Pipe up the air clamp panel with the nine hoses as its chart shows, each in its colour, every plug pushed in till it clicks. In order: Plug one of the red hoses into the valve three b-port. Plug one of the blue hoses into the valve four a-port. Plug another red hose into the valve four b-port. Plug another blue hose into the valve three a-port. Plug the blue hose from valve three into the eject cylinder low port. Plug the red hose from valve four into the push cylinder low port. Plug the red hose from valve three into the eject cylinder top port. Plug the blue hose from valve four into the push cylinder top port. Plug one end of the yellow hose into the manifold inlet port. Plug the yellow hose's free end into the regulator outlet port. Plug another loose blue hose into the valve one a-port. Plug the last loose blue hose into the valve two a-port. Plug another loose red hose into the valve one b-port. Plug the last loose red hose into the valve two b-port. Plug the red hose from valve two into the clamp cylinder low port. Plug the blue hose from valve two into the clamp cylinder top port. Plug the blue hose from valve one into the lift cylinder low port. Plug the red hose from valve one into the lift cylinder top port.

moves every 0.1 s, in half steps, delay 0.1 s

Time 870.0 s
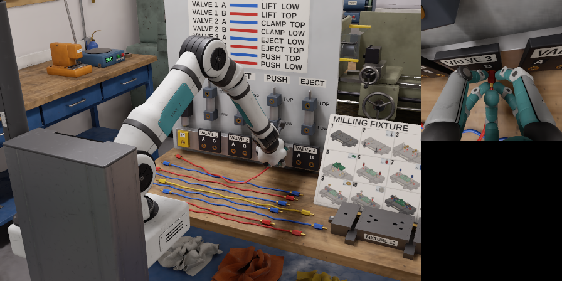C522 R552683651521568570514569429021t500475647i523493647m507508645r512483593l490496645e494565554

hold
Rm503505500l495498500
Rm505507500l492498500
Rl492498500
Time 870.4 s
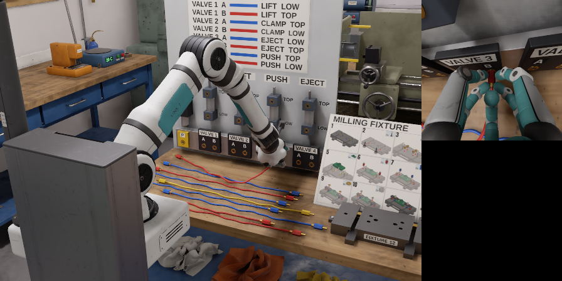C522 R552683651521568570514569429022t500475647i523493647m507510645r512483593l489496644e494565554

Rm503504501
Rm499499501l501500501
Rm498497501l503501501
Rm498497501l504501501
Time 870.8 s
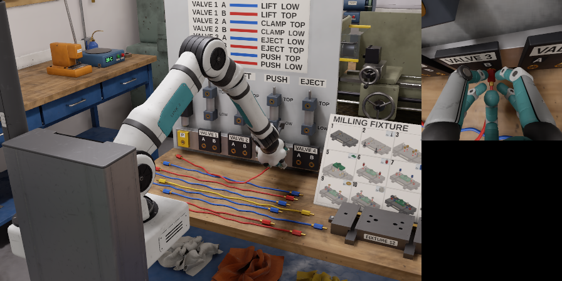C522 R552683650521568570514569429026t500475647i523493647m510514646r512483593l483495645e494565554

Rl503501501
hold
hold
R498490493
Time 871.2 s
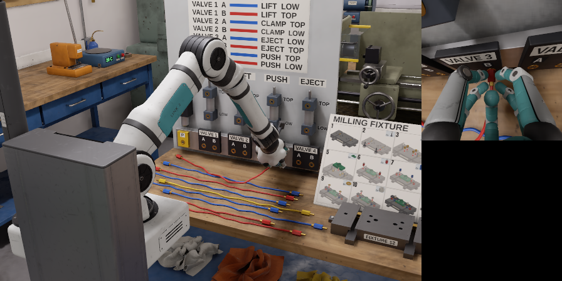C522 R552683650521568570514569429024t500475647i523493647m509512646r512483593l486496647e494565554

R498480486
R495466476
R494460468499502502500
R492462467493516502500
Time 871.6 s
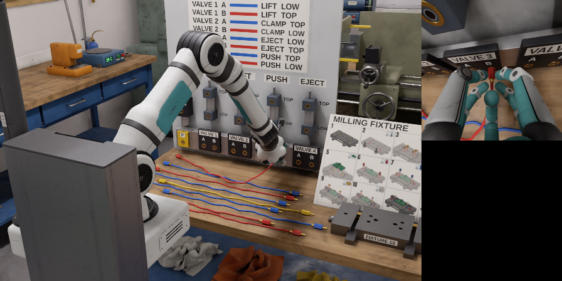C522 R551678647521568570514569429024t500475647i523493647m509512646r512483593l487496647e492562551

R492474470486532505500
R492486477484542505500
R494494478482548504500
R493500475483550503500
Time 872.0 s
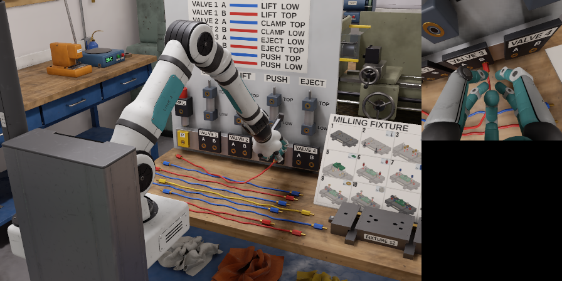C522 R550673641534575557494562422024t500475647i523493647m509512646r512483593l487496647e486554548

R497502478486550499500
R498504479485550497500
R498508479486552495500
R498510479489554495500
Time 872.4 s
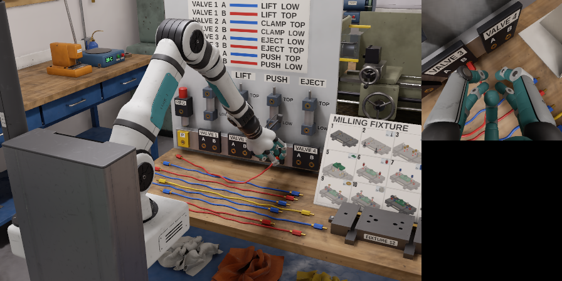C522 R550674636550580533465554423024t500475647i523493647m509512646r512483593l487496647e480554551

R498510479489554495500
R498512479489554492500
R500514480490554490500
R500516483491554489500
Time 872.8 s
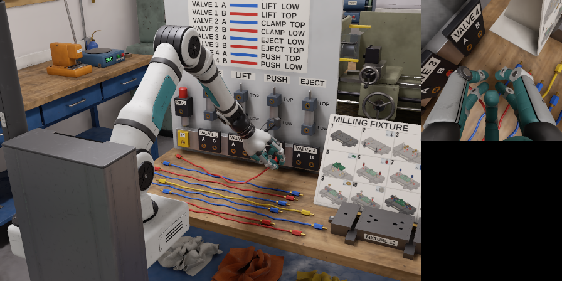C522 R550677631562578505440551438024t500475647i523493647m509512646r512483593l487496647e477559559

R500516483492554487500
R500518483493552485500
R502520484493552485500
R502520487496548485500
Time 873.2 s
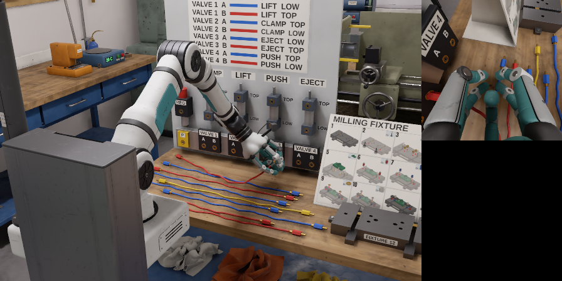C522 R550681627565572476425555462024t500475647i523493647m509512646r512483593l487496647e477570568

R502522487496544485500
R503520490497532488500
R500520493498522493500
R501512496
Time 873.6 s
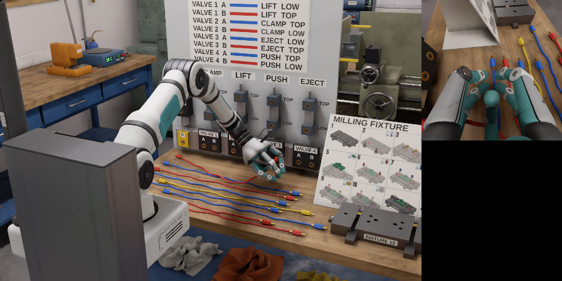C522 R550685624562565456423561483024t500475647i523493647m509512646r512483593l487496647e479584575

R501506496
R502498497500500500500
hold
R502500497
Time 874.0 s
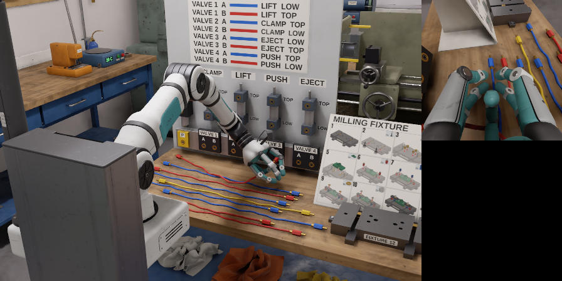C522 R550686624561564453423562485024t500475647i523493647m509512646r512483593l487496647e480587576

R515506486500494500500
R532514469500488500500
R544518460500484500500
R544520460500484500500
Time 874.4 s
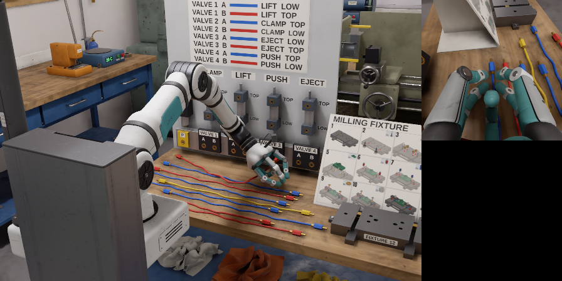C522 R555689620563564457424562480024t500475647i523493647m509512646r512483593l487496647e481586575

R534522470501490498500
R521522481
R510520490
R504514495
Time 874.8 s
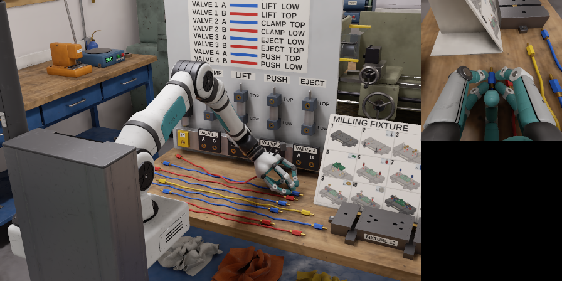C522 R561694615566564461426562476024t500475647i523493647m509512646r512483593l487496647e485585573

hold
Rm499500500
Rm498501501l498501501
hold
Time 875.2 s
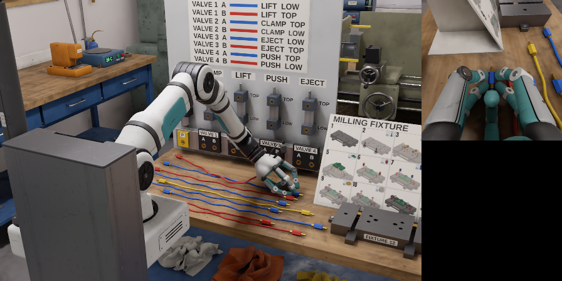C522 R562695615566564461426562476024t500475647i523493647m509511646r512483593l487495646e485586573

R501500498m497503501l497502501
Rm493497499l504504500
Rm488488490l515507490
hold
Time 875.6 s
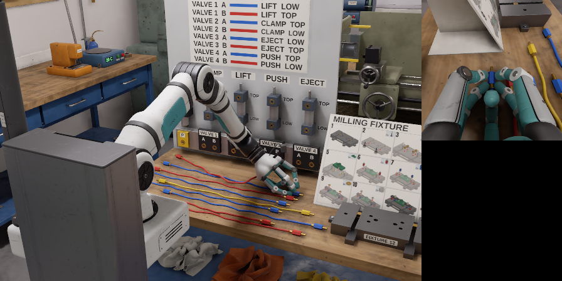C522 R562695616566564461426562476022t500475647i523493647m507509647r512483593l488496647e485586573

Rm492492492l511506491
Rl510507493
Rm492494494l509507493
hold
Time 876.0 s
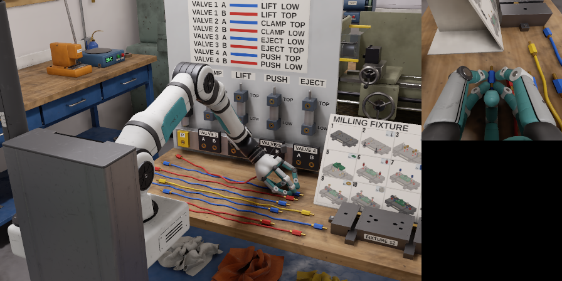C522 R562695615566564461426562476021t500475647i523493647m507508645r512483593l490496645e485586573

hold
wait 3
R500496497
hold
R500496497
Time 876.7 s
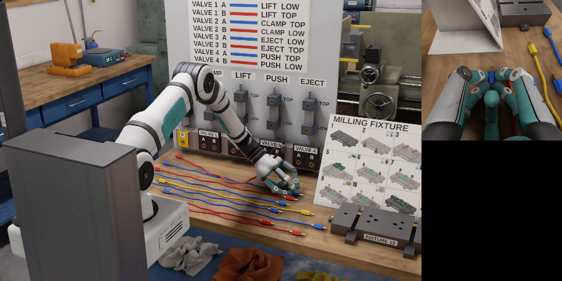C522 R562695615566564461426562476021t500475647i523493647m506508645r512483593l490496645e485586573

R500494497
R501490498
R501486498
R500480497
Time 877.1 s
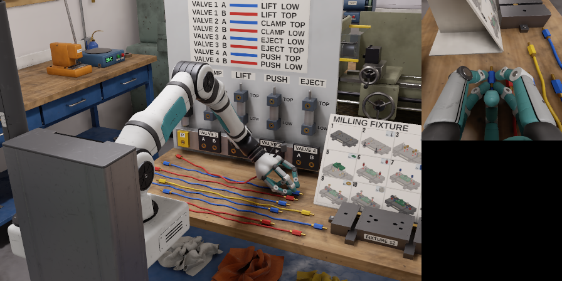C522 R562694616566564461426562476021t500475647i523493647m506508645r512483593l490496645e485585573

R501472496
R501468498
R501478498
hold
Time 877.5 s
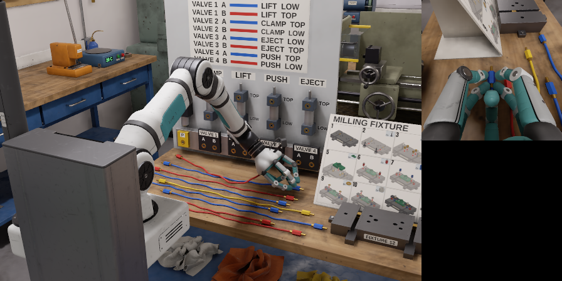C522 R562689615566564461426562476021t500475647i523493647m506508645r512483593l490496645e485582572

hold
hold
R500486497500494503500
R501472498502486507500
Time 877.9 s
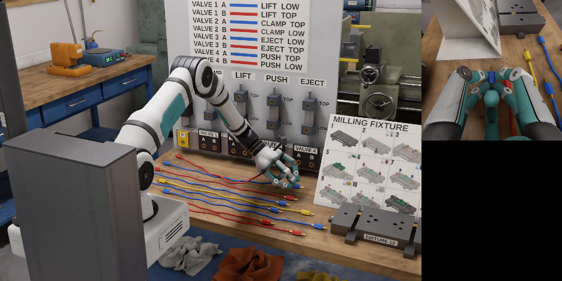C522 R562688616566564461426562476021t500475647i523493647m506508645r512483593l490496645e484581571

R501468498503478510500
R500472500502472511500
R499476502502468514500
R502478501502466514500
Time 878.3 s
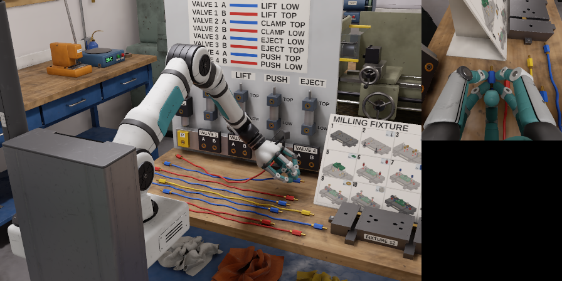C522 R562682616567569474427557463021t500475647i523493647m506508645r512483593l490496645e483572567

R502482501502466514500
R500484503502466511500
R500484503503464510500
R500486503503464510500
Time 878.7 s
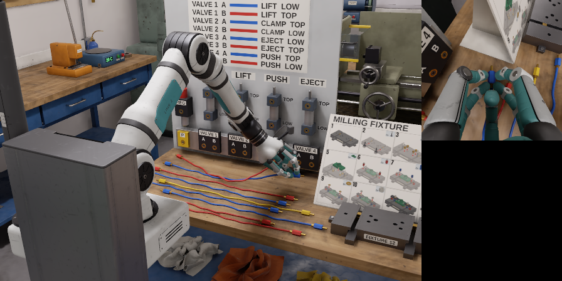C522 R562679618565575491433551446021t500475647i523493647m506508645r512483593l490496645e483563560

R502488504503464510500
R502490507504464508500
R504492505505466506500
R504492505505464506500
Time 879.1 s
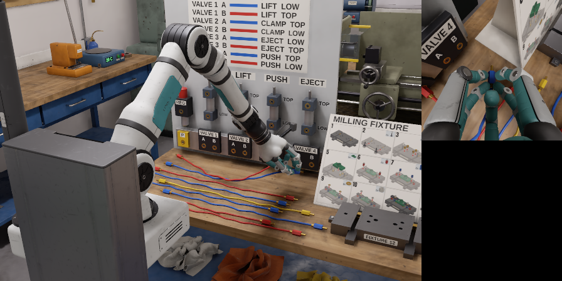C522 R562677620560579510447549431021t500475647i523493647m506508645r512483593l490496645e483557554

R504494505505464506500
R502494507506464505500
R504496508508464503500
R503496510506464502500
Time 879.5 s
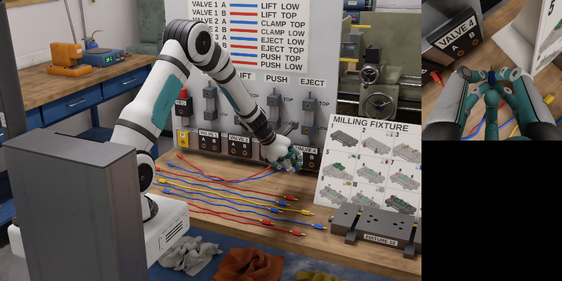C522 R562676623552580528465550421021t500475647i523493647m506508645r512483593l490496645e485554549

R503500510507464500500
R505500511508464499500
R505504511508464499500
R506504512510466497500
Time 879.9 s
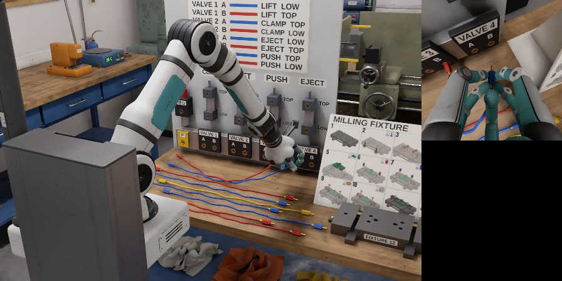C522 R563676626543579545487554417021t500475647i523493647m506508645r512483593l490496645e488554545

R507506515511466495500
R510508517514466495500
R509514519512468494500
R510514520512474494500
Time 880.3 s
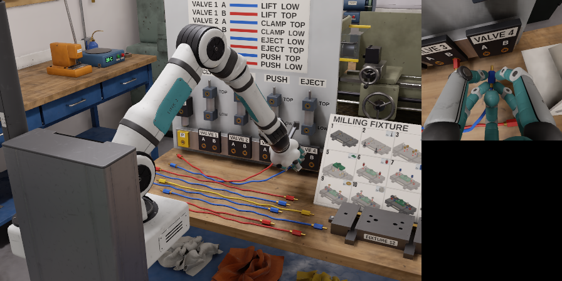C522 R564678630532573560509561421021t500475647i523493647m506508645r512483593l490496645e493557544

R510516520508482496500
R510516517505490496500
R506508512504494498500
R502502507
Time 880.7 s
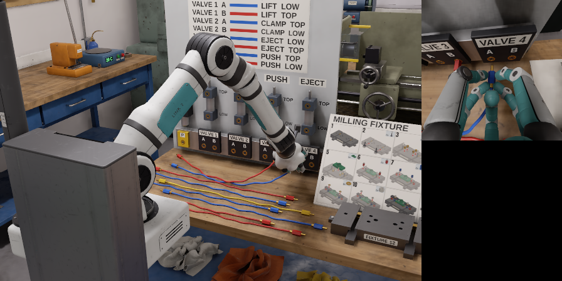C522 R566682635527569567520564426021t500475647i523493647m506508645r512483593l490496645e498562546

R502496501500500500500
hold
hold
hold
hold
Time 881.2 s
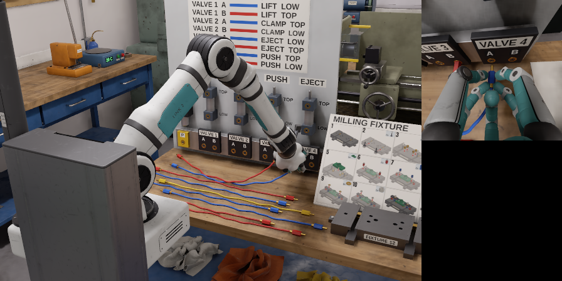C522 R567682635527569567521564426021t500475647i523493647m506508645r512483593l490496645e499563547

R503498510
R507500520500498500500
R506502519
R502504507
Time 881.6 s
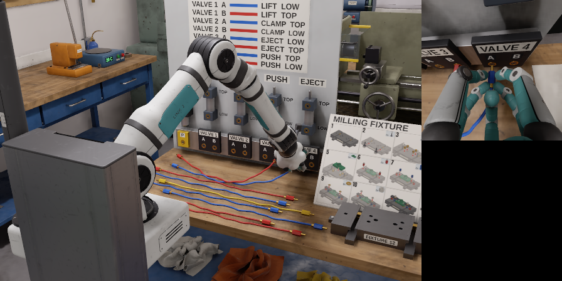C522 R568682638526569567521564426021t500475647i523493647m506508645r512483593l490496645e499564548

R500502500
R500502500
R500502503
R500500503
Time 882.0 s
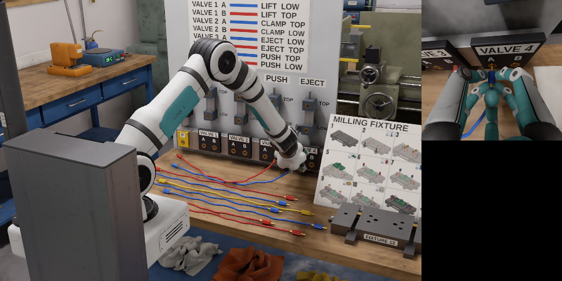C522 R568683639526569567521564426021t500475647i523493647m506508645r512483593l490496645e500566549

R503496502
R503494502
hold
R502496501
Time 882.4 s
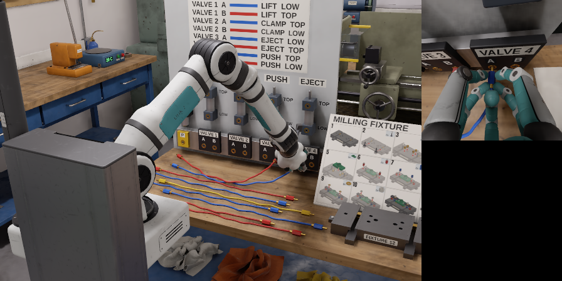C522 R568683640526569567521564426021t500475647i523493647m505509645r512483593l490497645e500566549

hold
hold
R506496505
R510494510
